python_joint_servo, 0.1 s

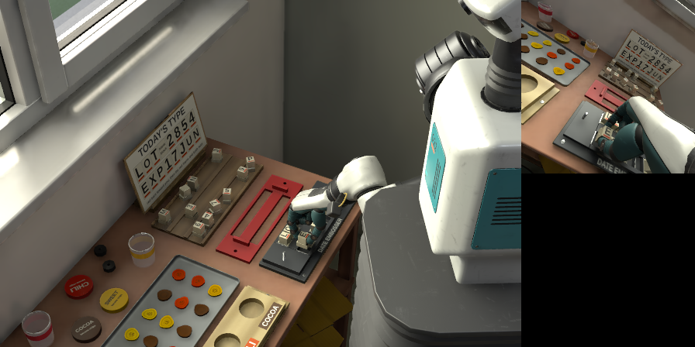R joints -43 19 118 -13 -42 57, 226 -324 60, 8 11 -99, 87 -49 2, 5, tips 15 33 124, 16 63 125, 7 44 63, -10 42 56, -22 42 51. Torso joints 411. Base. Camera 333 821 1275, -1 -74 -67, -100 2 -1
arm.servo_j([-0.758, 0.331, 2.067, -0.230, -0.733, 0.990])
arm.gripper.move(0.005)
arm.move_thumb(0.015, 0.033, 0.124)
arm.move_index(0.016, 0.063, 0.125)
arm.move_middle(0.007, 0.044, 0.063)
arm.move_ring(-0.010, 0.042, 0.056)
arm.move_little(-0.022, 0.042, 0.051)
torso.move(0.411)
base.move(0.000, 0.000, 0.000)

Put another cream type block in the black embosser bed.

arm.servo_j([-0.757, 0.320, 2.064, -0.240, -0.732, 0.995])
arm.gripper.move(0.000)
arm.move_thumb(0.016, 0.046, 0.120)
arm.move_index(0.018, 0.050, 0.121)
arm.move_little(-0.021, 0.042, 0.051)
